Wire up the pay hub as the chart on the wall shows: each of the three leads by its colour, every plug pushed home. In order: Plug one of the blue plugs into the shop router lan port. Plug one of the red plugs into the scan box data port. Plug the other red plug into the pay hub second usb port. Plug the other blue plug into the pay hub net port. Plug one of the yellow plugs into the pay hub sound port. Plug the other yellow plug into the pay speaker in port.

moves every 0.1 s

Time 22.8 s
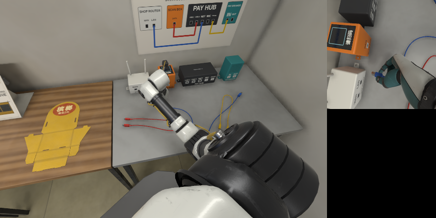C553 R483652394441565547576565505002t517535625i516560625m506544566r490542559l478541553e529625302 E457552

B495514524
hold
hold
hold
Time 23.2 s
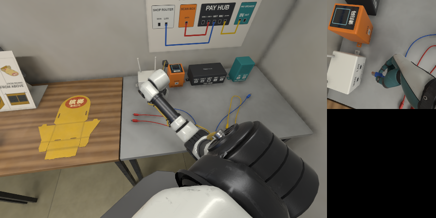C553 R483652394441565547576565505002t517535625i516560625m506544566r490542559l478541553e529625303 E457552

hold
hold
hold
hold
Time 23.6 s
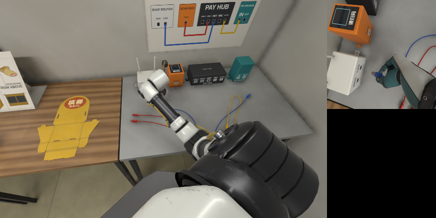C553 R482652394441565547576565505002t517535625i516560625m506544566r490542559l478541553e528626301 E457552

hold
hold
hold
hold
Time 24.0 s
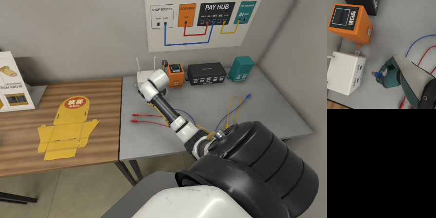C553 R482652394440565547576565505002t517535625i516560625m506544566r490542559l478541553e528625301 E457552

R499498498
hold
hold
R501500501499500505500
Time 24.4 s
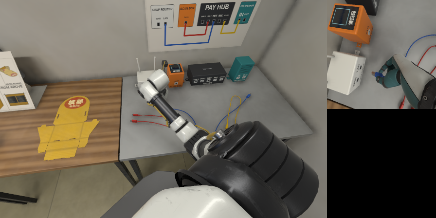C553 R482652394440565547575566505002t517535625i516560625m506544566r490542559l478541553e528626301 E457552

R501502504498500511500
R502504508498500518500i500494498m500500501r500500501
R502505510497501524500
R503507510496501527500t501506498i501493498r501500500
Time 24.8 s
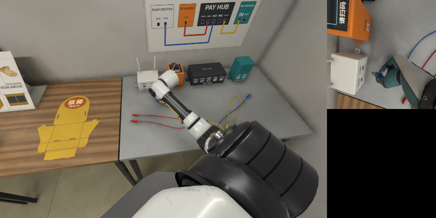C553 R482654397425548545554584502002t517535625i516559625m506544567r490542559l478541554e539622304 E457552

R503507510496500527500t501507498i501493498m500500499r500501499l500500499
R502507510496500527500t500509497i501492497m500500498r500501498l500501498
R502506510496501526500t501510497i502491497m500500497r500501498
R501505511497501522500t501511496i502490496r500501498
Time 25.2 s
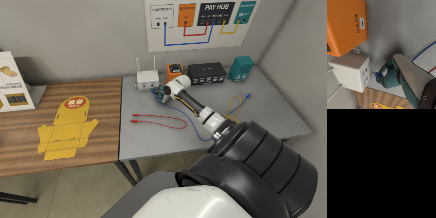C553 R482656402413520544521598496001t517535624i516559625m507544564r490543557l478542552e552616307 E457552

R500504512498500516500m500501498l500500499
R499502510499500509500
R499501506t501508498i501491498r500500499
R499500503t500505499i500495499
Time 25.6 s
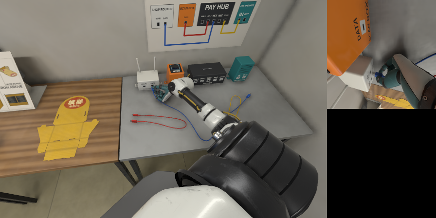C553 R482657406411511544509599495002t517535624i516559625m507545563r490543556l478542551e552614309 E457552

Rt500503499i500496499m500499502r500499501l501500501
Rr500499502l501499502
Rm500499503
Rt501505499r500499502
Rt499505499m500500502l500500501
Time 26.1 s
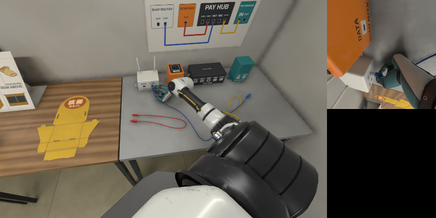C553 R482657406411511544510599495002t516535624i516559625m507544566r490542558l479541553e551614310 E457552

hold
hold
R500498500498500501500
R499498500497500502500
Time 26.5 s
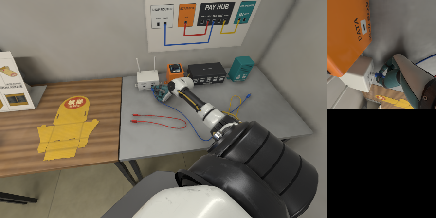C553 R482657406411511544509599494002t515535624i516559625m507544567r490541559l478541554e551614310 E457552

R499498501497500501500
R499499502
R499498502
R499498502500500499500
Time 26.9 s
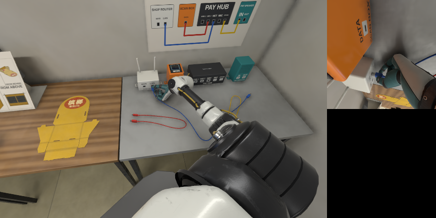C553 R482657407411511544508599491002t515535624i516559625m507544567r490541559l478541554e550614311 E457552

R499498502
R499498502
Ri501495499
hold
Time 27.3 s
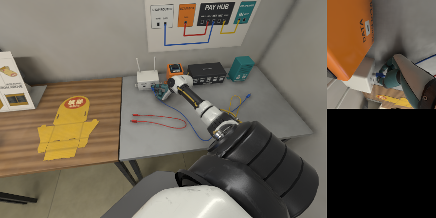C553 R481657408411512544509599491002t514535624i516559625m507544567r490541559l478541554e548614312 E457552

Rt501505499i501494499
hold
Rt502506498i501493498
R499498499t502509497i501491497m500500499r500501499l500500499
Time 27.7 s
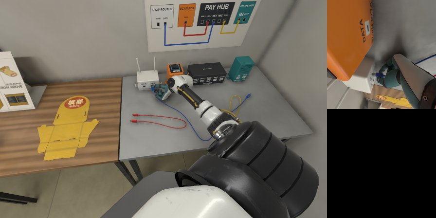C553 R481657408411512544509599491001t514535624i516559626m507544567r490541559l478541554e548614312 E457552

R500498496t502510497i502490497m500500497r500501498l500501498
R501498494t501509498i501491498
R501499493t501506499i501494499m500500499
R500499494i500494498m500500501l501500501
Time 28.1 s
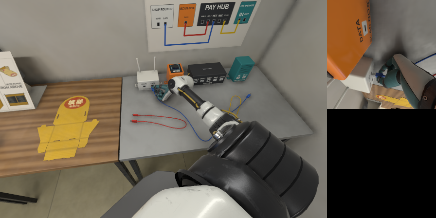C553 R482657406411512544509599491001t514535625i516559626m507544564r490542557l478542552e550614311 E457552

Rt501507498i501493498m500500502r500500501l501499502
R500498498
hold
hold
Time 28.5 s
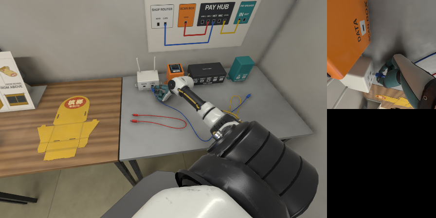C553 R482657406411512544509599491001t514536625i516559626m507544566r490542558l479541553e551614311 E457552

R500499499499502501500
R500499499498505502500
R499498499497507503500m500500501r500499501
R498498499497508503500
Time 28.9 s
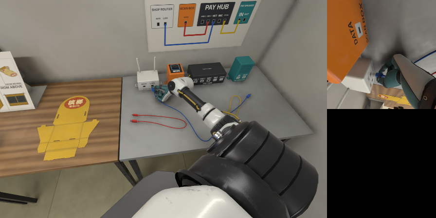C553 R482658406413511549506599488001t514536625i516559626m507544566r490542559l479541554e551614310 E457552

R498498500497507502500
R499499500498506502500
R500498500499504501500
hold
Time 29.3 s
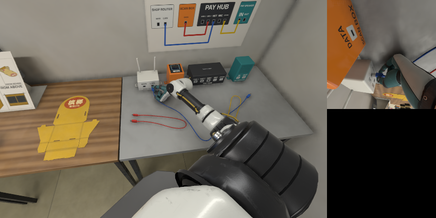C553 R482658407418510556502599484001t514536625i516559626m507544567r490541559l479541554e551616308 E457552

hold
R499498499
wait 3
R500498500499502500500
R500497500499503499500
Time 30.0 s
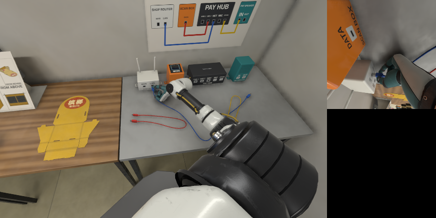C553 R482657407419511557502599483001t514536625i516559626m507544567r490541559l479541554e550616308 E457552

R499497501
R498497502500501499500
R498498503500501499500
hold
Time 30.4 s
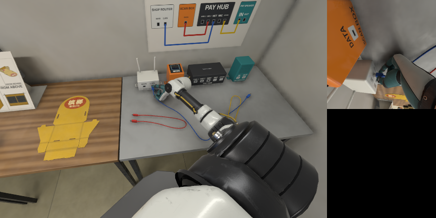C553 R482657408420513558503599483001t514536624i516559626m507544567r490541559l479541554e549616309 E457552

R499498501500500499500i501492497
Rt502508498i501491497m500500499r499501499
Rt502510498i502490497m500500498l500500499
Rt502511497i502489497m500500497r500501498l500501498
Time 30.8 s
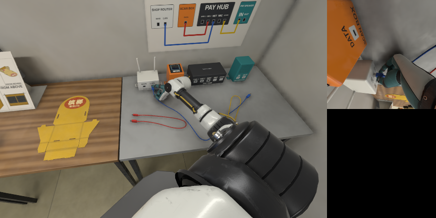C553 R482657409420513558504598483001t514536625i516559626m507544566r490542559l478541553e548616309 E457552

Rt502512496i502487496r500501498
R499498500501500499500t503517494i503482493
R499498501501500496500t503518493i503481492m500501499r500501498
R499497501501500495500l500500499
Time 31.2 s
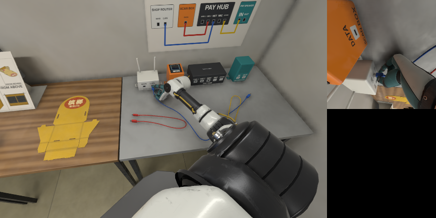C553 R482657409420515558507598484000t514537624i516559626m507545564r490543557l478542552e548616309 E457552

Ri502481493
R498498501500500500500
R499499501499500504500
R499499501498500507500
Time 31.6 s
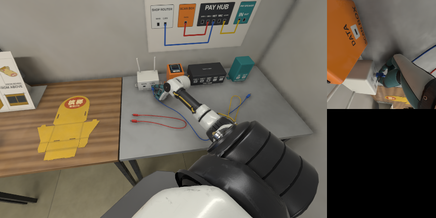C553 R482657409420514558505598483000t513537624i516559626m507545563r490543556l478541551e547616310 E457552

R499499501498500508500
R499499501498500508500
R499499501498501508500
R499498502
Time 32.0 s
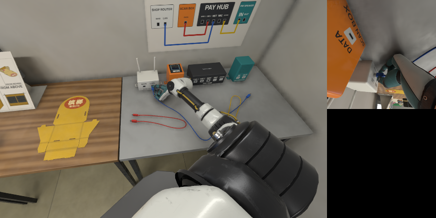C553 R482657409419507558494598480000t513537624i516559626m507545563r490543556l478541551e549615310 E457552

R499498502502500501500
R498497503504500497500
R498497503505500495500
R497497503505500494500
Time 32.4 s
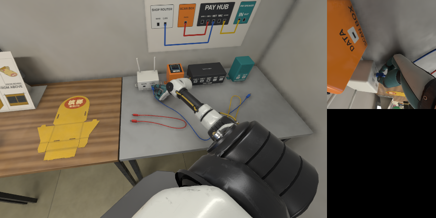C553 R482657410419508558499599484000t513537624i515559626m507545563r490543556l478541551e549615310 E457552

R497497503505500495500
R497496503503500496500
R497496504501500498500
R497496504
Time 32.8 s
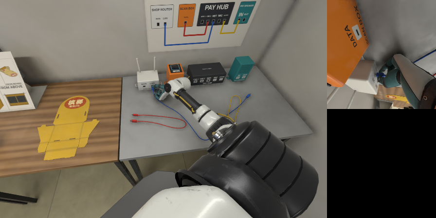C553 R481658410420511558504599486000t512538624i515560626m507545563r490543556l478541551e547616310 E457552

R497496504500500500500
hold
hold
R499497502
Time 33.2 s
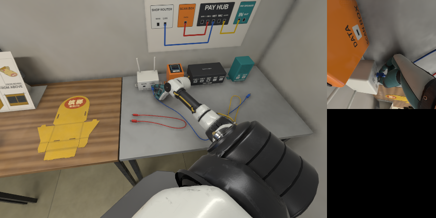C553 R481658410419511558504599486000t512538624i515560626m507545563r490543556l478541551e547616310 E457552

R500498500500500500500t504511497i503485495m500500502r500499502l500499501
Rt503501499i501496498m499500504r500499504l501498506
R499498499t502494500i500503499m499497508r500496507l501498505
R499498497501500497500t502493500i499504499m499499508r500498508
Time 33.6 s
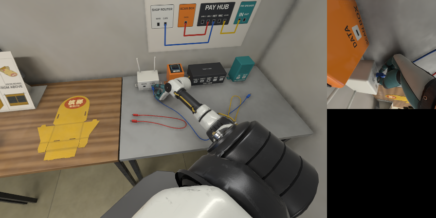C553 R482658410420512558504599486003t514534624i516561625m506543569r490540561l479539556e548616309 E457552

R499498494502500493500t502493501m500499506l500500502
R498498491503500490500t501497501i499502500l500500502
R498498489504499489500m500500502r500500502
R498498488504499488500t500501500l500500502
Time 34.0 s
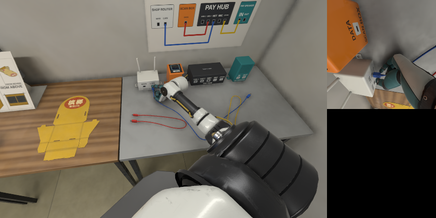C553 R481658406421520558518598490009t515530625i515564625m506543574r490540566l478539558e547618307 E457552

R499497490504500487500
R498497493505500485500i500499500
R498497496505499484500l501500501
R498496498505499483500
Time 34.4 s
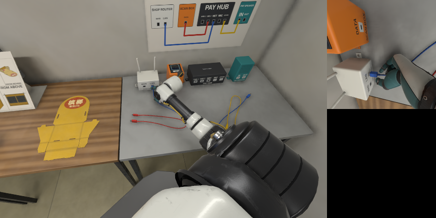C553 R481658404426533559539592496008t515530625i515563625m506543574r490540566l479539559e542622304 E457552

R498496499506500482500
R498497499506500481500
R498497498506499481500
R498497498506499482500
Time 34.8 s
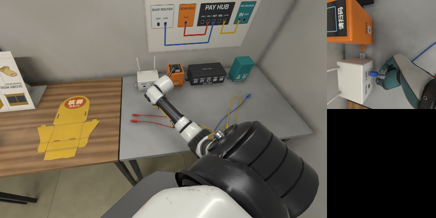C553 R481657404436547561561579504008t515530625i515563625m506543574r490540567l479539559e531625302 E457552

R498497499506500482500t500506500i501496500
R498497499505500482500
R497497499505500483500i501495500
R497497498505499484500t500505500i500495500
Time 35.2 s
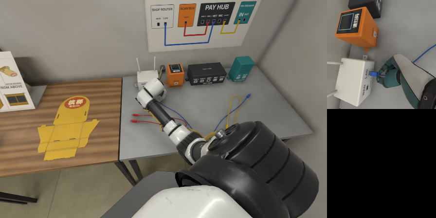C553 R481657404449557564579561509000t515536625i516559625m506543574r490540567l479539559e521626300 E457552

R498497498504499487500t500505500
R499497499503500492500t500505500i500495500
R499498501t500502499i500498499
R500499503t501509497i502490497m500500499r500500499l500500499
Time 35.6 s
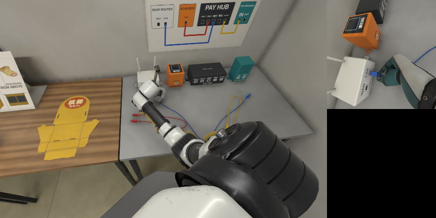C553 R481657404454560566585552512000t515538625i516557626m506544574r490540567l479539559e516627299 E457552

R499498504t502516494i503484494m500500497r500500497l500500497
R499497506t502520493i503480493
R498496507m500500497r500500497
R498495509m500500497r500500497l501501498
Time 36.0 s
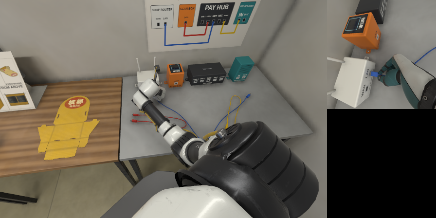C553 R481657406454560566585552511000t513541624i516556626m506544571r490540563l479539557e516626300 E457552

R497494510i504480492m500500497r500500497l501501498
R496494511m500500497r500500497l501501498
R494495511m500500497r500500497l500500498
R493494512
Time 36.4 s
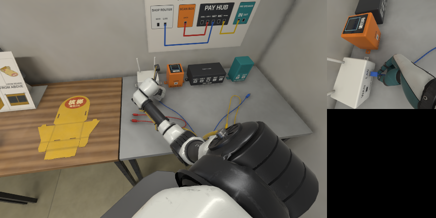C552 R481657407455561565585552510000t514541624i519557627m506544567r491540560l479540554e515626302 E457552

R493493512m500500497r500500497l500500498
R492493512
Rm500500497r499501498l500501498
R492493512
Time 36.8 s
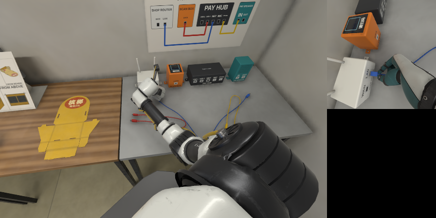C552 R480657407455561565585552510000t514542624i519557627m506544564r490540557l479541552e514625302 E457552

hold
Rm500501499r500502499l500501499
hold
hold
R497497505501499501500t502515494i501481492m500500501r500500501l500500501
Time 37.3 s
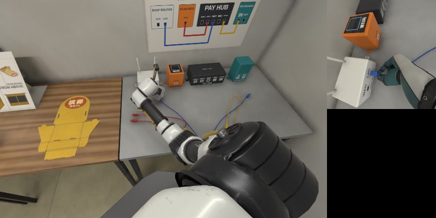C552 R480657407455561565585552510000t515541624i519557627m506545563r490542556l478542551e514625302 E457552

R500498500500500500500t501505497i499489495m500499505r500499502l500500503
R500499500t500494499i498500498m500498508r500499505l500499505
Rt498491500i496506499m500500507r500499508l501498504
R499498499t499491500i498508500m500500506r500499507l500499503
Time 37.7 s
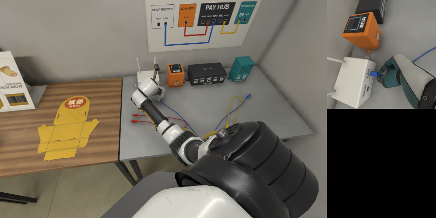C553 R481658405456562565585552509000t515536624i517556625m506543570r490541561l478541555e515626300 E457552

Ri498508501m500501505
R501496496t500498500i497507500m500500502r500500502l500500502
R503495494i499502500m500500501
R505492491i500499500
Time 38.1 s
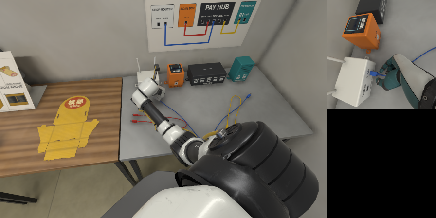C553 R481657405455561565585552510009t514530624i515565625m506544574r490540566l478540557e516626300 E457552

R506489489l500500501
R506486486i500498500
R506484485
R504485487l500499501
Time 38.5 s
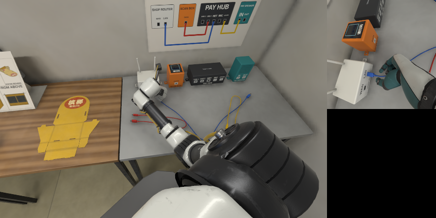C553 R484652400455561565585552509007t515531624i516563625m506544574r490540566l478540558e519628297 E457552

R503489490l501499501
R501494494
R501497497
hold
R500498499
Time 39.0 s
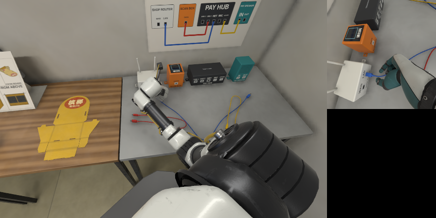C553 R485649397455561565585552509007t515531624i515562625m506544574r490540566l479539559e521628296 E457552

hold
hold
R498496496500496499500t500496500i499505500
R496494493499491498500
R494492488499483496500i500504500
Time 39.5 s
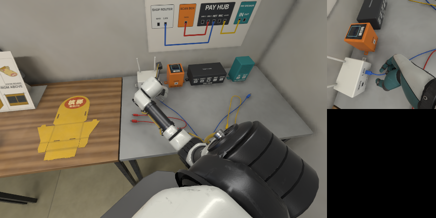C553 R483648396451563561585550516012t515528624i515566625m506544574r490540566l479539559e522629295 E457552

R492490484499477495500i500502500
R490490481499473493500
R489490480500471493500
R488492480501470493500
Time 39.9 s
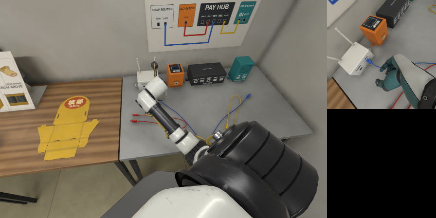C553 R479645387438568539577543547014t515527624i515567625m506544574r490540566l479539559e528629293 E457552

R488493480503469493500
R487494480504470493500
R487496479505471493500
R486497479506471493500
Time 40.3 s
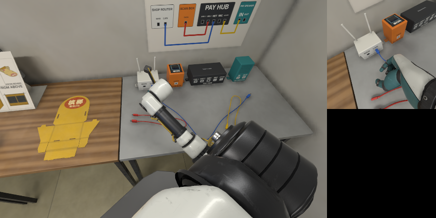C553 R473644378434574515554532578014t515527624i515567625m506544574r490540566l479539559e535630290 E457552

R486498479507471493500
R486500479508471494500
R486501479509471494500
R486503478510472494500
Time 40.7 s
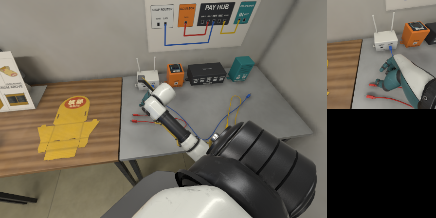C553 R468645369439579498519518596014t515527624i515567625m506544574r490540566l479539559e538630286 E457552

R486504478512472495500
R486505478512474495500
R487505480512476496500
R490504484510482497500
